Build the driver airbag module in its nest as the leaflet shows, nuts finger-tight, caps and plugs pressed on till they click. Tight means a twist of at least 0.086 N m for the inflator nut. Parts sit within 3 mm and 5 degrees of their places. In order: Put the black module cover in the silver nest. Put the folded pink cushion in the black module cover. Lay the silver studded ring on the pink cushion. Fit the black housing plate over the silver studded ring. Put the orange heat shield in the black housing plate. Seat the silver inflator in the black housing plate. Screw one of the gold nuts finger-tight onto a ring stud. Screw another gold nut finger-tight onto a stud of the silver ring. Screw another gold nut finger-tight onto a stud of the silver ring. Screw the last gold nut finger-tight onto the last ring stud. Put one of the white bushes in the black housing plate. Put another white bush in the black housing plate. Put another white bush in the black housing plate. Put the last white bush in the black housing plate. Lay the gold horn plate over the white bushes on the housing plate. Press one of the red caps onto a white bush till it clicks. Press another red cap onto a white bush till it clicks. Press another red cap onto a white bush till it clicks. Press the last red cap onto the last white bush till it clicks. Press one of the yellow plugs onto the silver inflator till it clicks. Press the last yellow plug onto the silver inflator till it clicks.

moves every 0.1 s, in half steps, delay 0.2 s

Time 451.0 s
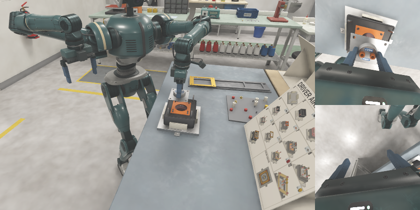C534 R419594443500600500567500574110e352547476 L525618447500600499478499402055e555556516

L514546498
L508534499
L504522501498498499500
L502514501
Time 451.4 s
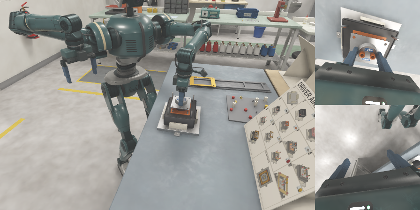C534 R419594443500600500567500574110e352547476 L528627446500600500478500402055e556561516

L500508500
L498506499
hold
L500500500
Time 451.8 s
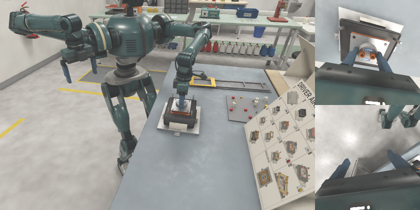C534 R419594443500600500567500574110e352547476 L529631446500600499479499402055e557563516

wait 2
L500502500
L500506500500502500500
L500508500
L500506500
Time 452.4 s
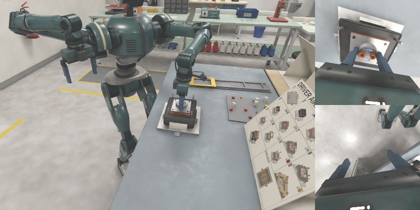C534 R419594443500600500567500574110e352547476 L529631446500600499479499402055e556564515

hold
hold
hold
L500500500500500500511
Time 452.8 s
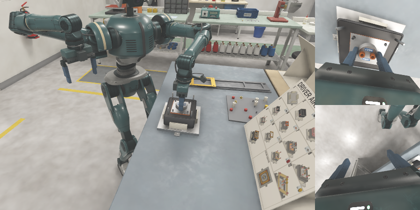C534 R419594443500600500567500574110e352547476 L529633446500600499478499402055e556565515

hold
hold
hold
hold
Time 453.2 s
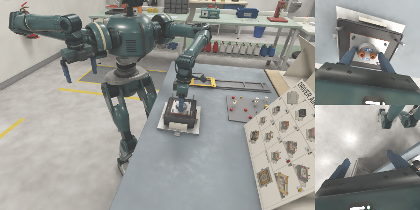C534 R419594443500600500567500574110e352547476 L529633446500600499478499402066e556565515

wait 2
L500488500
L500472500
L500456500
L500450500
L500456500
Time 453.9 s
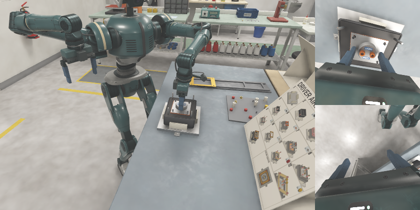C534 R419594443500600500567500574110e352547476 L529631446501600499478499402066e556563515

L500470500
L500488500
L500496500
hold
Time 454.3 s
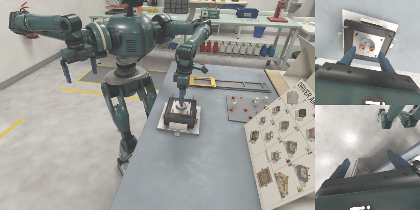C534 R419594443500600500567500574110e352547476 L529622446501600499478499402066e556559516

hold
L514500508500496500460
L533502516500492500460
L564504530500486500460
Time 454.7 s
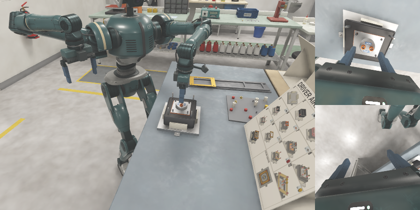C534 R419594443500600500567500574110e352547476 L529622446500600499478499402066e556559516

L587504544500482500468
L603504552500480500500
L607506556502478501500e553494567
L609506557502476501500
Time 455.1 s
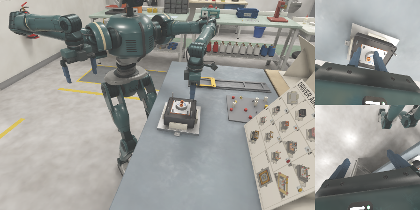C534 R419594443500600500567500574110e352547476 L543622453501600499489499401032e564559523

L610506555500476500500
L607506556500476500500
L612506556500476500500
L610506555503478500500
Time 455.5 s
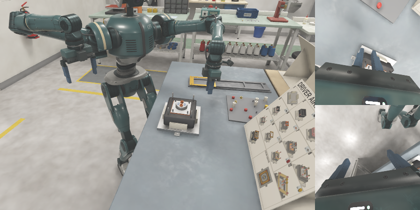C534 R419594443500600500567500574110e352547476 L566623465500600499506499400022e575558538

L610506555503478500500
L609506557500476500500
L609506557500476500500
L606506555500478500500
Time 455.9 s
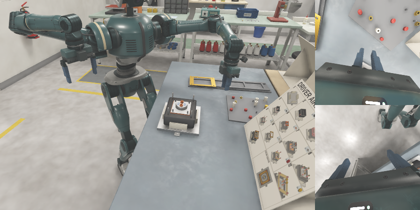C534 R419594443500600500567500574110e352547476 L589625477500600500522500403022e581560550

L601508551500478500500
L587514544500482500500
L566524534501486498500
L543542523501490498500
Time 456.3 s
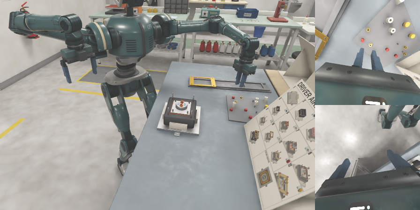C534 R419594443500600500567500574110e352547476 L610626488499600499538500408022e584563558

L524554512500494500500
L509550504
L503534500
L498516499
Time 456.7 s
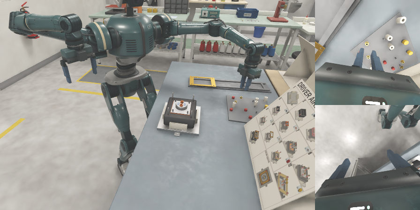C534 R419594443500600500567500574110e352547476 L619635492499600500544500410022e584568558

hold
hold
hold
hold
L500504503500484500500e500494500
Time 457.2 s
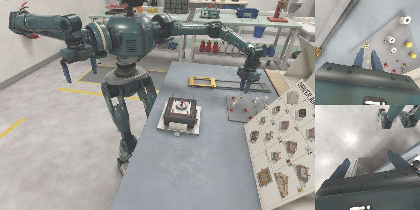C534 R419594443500600500567500574110e352547476 L618638492500600500543500410022e584570558

L500512503500466500500
L499520504500454500500
L501528506500452500500
L501532506500468500500
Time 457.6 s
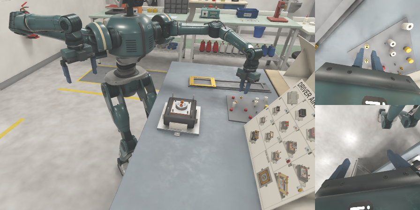C534 R419594443500600500567500574110e352547476 L618640493500600500557500418022e584569558

L502532501500488500500
L500526500
L500522500
L500512500
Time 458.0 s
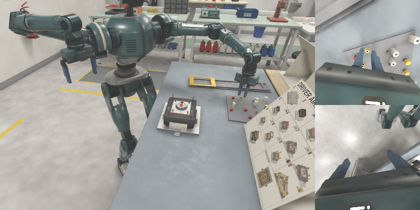C534 R419594443500600500567500574110e352547476 L619646494500600500572500430022e584572558

hold
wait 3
L500500500500500500478
hold
hold
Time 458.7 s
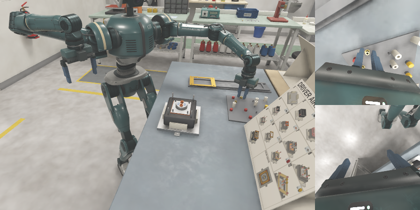C534 R419594443500600500567500574110e352547476 L619648494500600500571500430022e584573558

hold
hold
hold
hold
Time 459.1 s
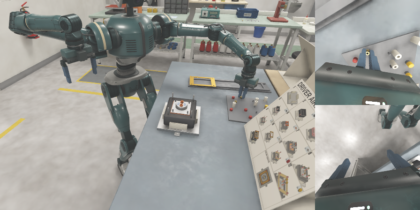C534 R419594443500600500567500574110e352547476 L619648494500600500571500430010e584573558

hold
L500482500
L498462499
L491440496
L479434492502502501500
L455444483500504500500
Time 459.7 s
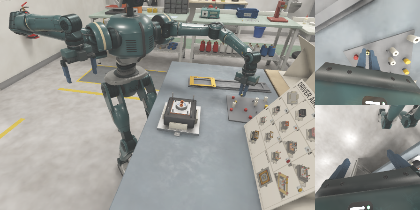C534 R419594443500600500567500574110e352547476 L618643493500600500571500430010e584571558

L430462475500508500500
L406474466500510500500
L391476460502510501500e493474483
L382476456502510501500e490472473
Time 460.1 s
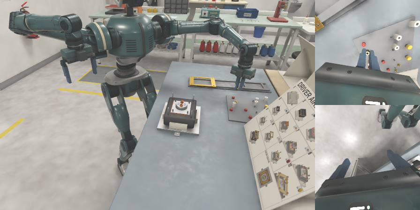C534 R419594443500600500567500574110e352547476 L607633489500600500569500427010e584566560

L380476455500510500500
L382478456500512500500
L383476457499512502500
L382476456500512503500
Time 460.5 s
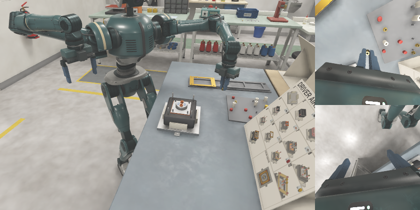C534 R419594443500600500567500574110e352547476 L583628480501600500563500422010e583560556

L379478457502510501500
L379478457500510500500
L383476457500510500500
L382476456499512502500e454478433
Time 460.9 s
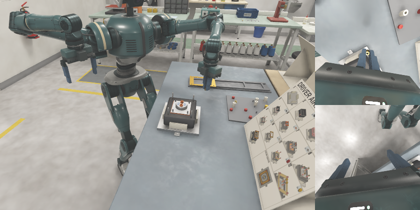C534 R419594443500600500567500574110e352547476 L558623471500600501557500418010e578557545

L387478460499512502500
L396484464500510500500
L414496469500508500500
L440522478
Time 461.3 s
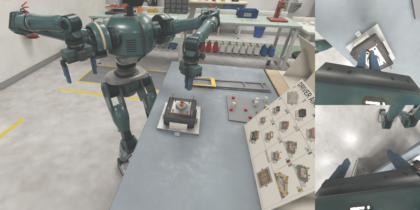C534 R419594443500600500567500574110e352547476 L534619463500600500550500413010e569553531

L466544486499502502500
L485546494
L497534498
L500518500
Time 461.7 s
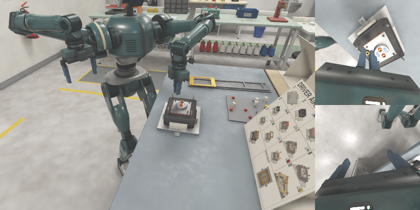C534 R419594443500600500567500574110e352547476 L523624458500600500547500412010e561554522

hold
hold
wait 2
L499506502
L496512502
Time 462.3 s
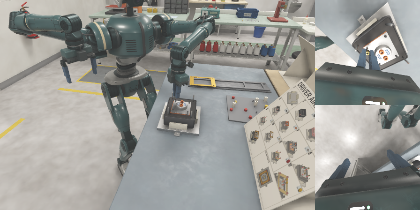C534 R419594443500600500567500574110e352547476 L523627458500600500547500412010e561557521

L498516503
L499516502
L500516500
L500514500
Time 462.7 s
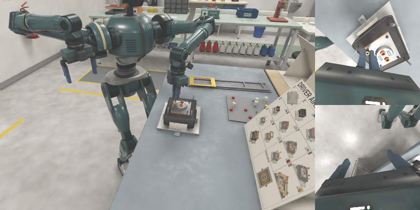C534 R419594443500600500567500574110e352547476 L522630459500600500547500412010e561558521

L500510500
L500508500
hold
hold
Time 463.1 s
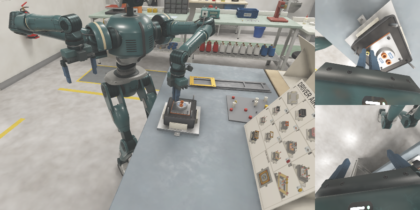C534 R419594443500600500567500574110e352547476 L522632459500600500547500412010e561559521

L500504500500548500500
L500504500500596500500
L500504500498620499500
L500504500498622499500
L500504500498622499500
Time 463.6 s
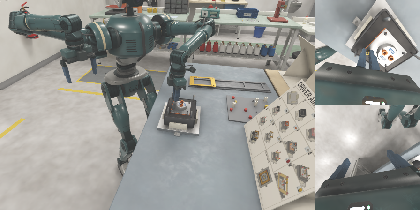C534 R419594443500600500567500574110e352547476 L522632459500600500517500401010e562560521

L500504500500620500500
L500504500500620500500
L502504501498620499500
L502504501498620499500
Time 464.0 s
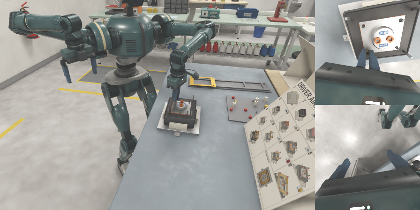C534 R419594443500600500567500574110e352547476 L522632459500600500436500423010e563563521

L502504501498622499500e502502501
L502504501501622498500
L502504501500620497500
L503504502498620499500
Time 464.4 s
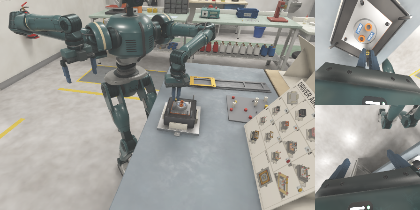C534 R419594443500600500567500574110e352547476 L522632458500600499400500498010e563565521

L503504502500622500500
L503504502501622498500
L504504501500622497500
L504504501500620497500
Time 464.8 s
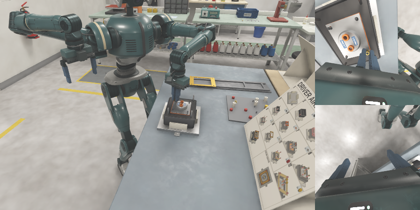C534 R419594443500600500567500574110e352547476 L522632459499600499433500574010e563566521

L504504501500618497500
L504504501498620499500
L504504501500622500500
L504504501500620497500
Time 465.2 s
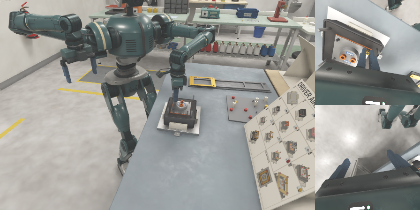C534 R419594443500600500567500574110e352547476 L522632459500600500502500600010e564568521

L506504499500622497500
L504504498500622497500
L504504498498622499500
L504504498498620499500e500498500
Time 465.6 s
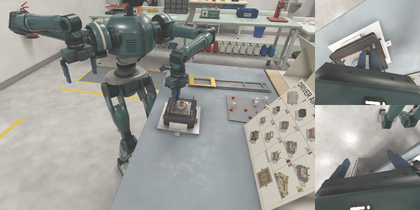C534 R419594443500600500567500574110e352547476 L522632459500600500584500555010e564570521

L504504498498612499500
L504504498500572497500
L503504500498528499500
L503504500500506500500
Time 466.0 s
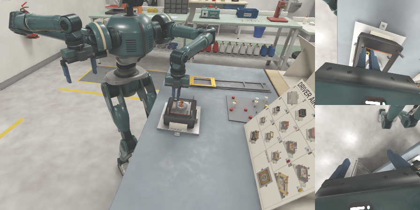C534 R419594443500600500567500574110e352547476 L522632459499600500597501474010e564570521

hold
hold
L503504500501500498510
L503504500501500498508
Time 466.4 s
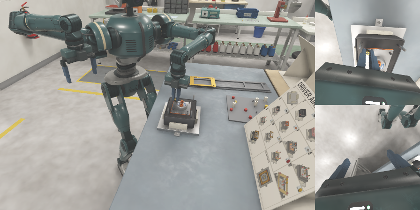C534 R419594443500600500567500574110e352547476 L522632459499600500592501462010e564570521

L501502498500500500500
hold
L500498500500492500500
L500498500500452500500
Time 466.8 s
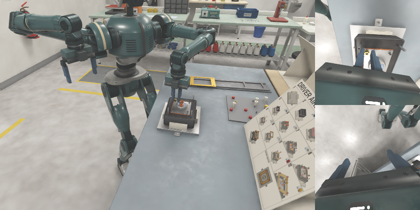C534 R419594443500600500567500574110e352547476 L522633459500600500592500462018e564570521

L500500500500408500500
L500500500500384500500
L500500500500378500500
L498498499502380501500
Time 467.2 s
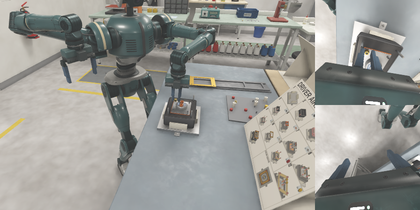C534 R419594443500600500567500574110e352547476 L522633459500600500600500494018e564570521

L497500500500378503500
L500500500500378500500
L500500500500378500500e498490499
L500498500502378501500
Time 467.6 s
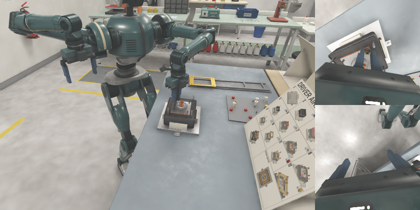C534 R419594443500600500567500574110e352547476 L522633459500600500569500572018e564569521

L500500500502378501500
L500500500500380500500
L500500500500378500500
L500498500500378500500e500490503
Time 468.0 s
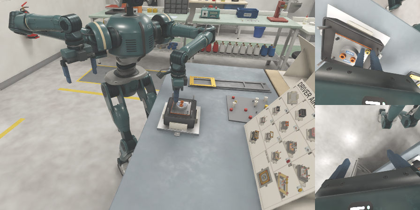C534 R419594443500600500567500574110e352547476 L522633459500600500489500599018e563568521

L500500500500378500500
L498500499500378500500
L500500500502380501500
L500498500500380503500e500486503
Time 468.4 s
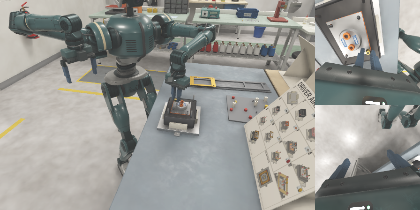C534 R419594443500600500567500574110e352547476 L522632459500600500416500555018e563566521

L500498500500378500500
L500498500500378500500
L500500500502378501500
L502500501502378501500
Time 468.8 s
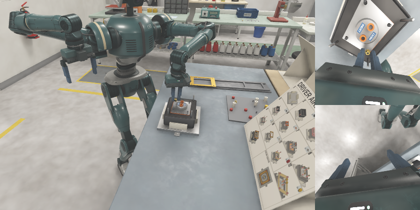C534 R419594443500600500567500574110e352547476 L522632459500600500404500472018e563564521

L500500500502378501500
L498500499500380500500
L498500499500386500500
L499500502500428500500
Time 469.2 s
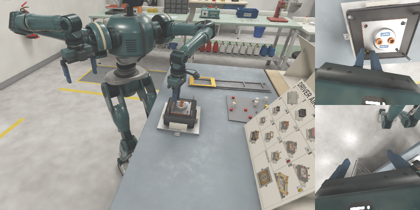C534 R419594443500600500567500574110e352547476 L522632459500600500460500408018e562562521

L502500501502472501500
hold
L500500500500500500500
hold
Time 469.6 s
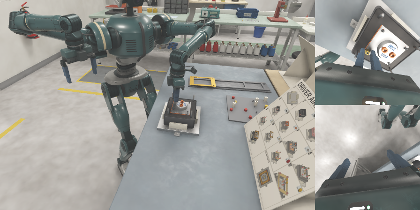C534 R419594443500600500567500574110e352547476 L522632459500600500513500401018e562561521

hold
L500500500500500500482
hold
hold
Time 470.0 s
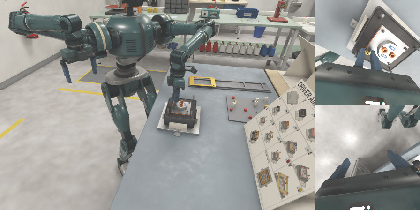C534 R419594443500600500567500574110e352547476 L522632459500600500513500401018e562561521

hold
L500500500500508500500
L500500500500548500500
L500500500500592500500
